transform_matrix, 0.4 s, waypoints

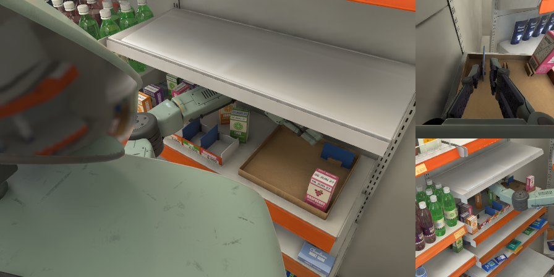R 766 -304 845, -35 -84 -42, -92 39 0, 19. Base. Camera 70 -172 1417, 72 19 -67, 22 -97 -4
matrix: -0.165 -0.921 -0.352 0.766 -0.388 0.389 -0.836 -0.304 0.907 -0.001 -0.422 0.845; gripper: 0.019
base: 0.000 0.000 0.000

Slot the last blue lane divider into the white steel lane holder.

matrix: -0.178 -0.908 -0.380 0.750 -0.382 0.419 -0.824 -0.352 0.907 -0.002 -0.421 0.819
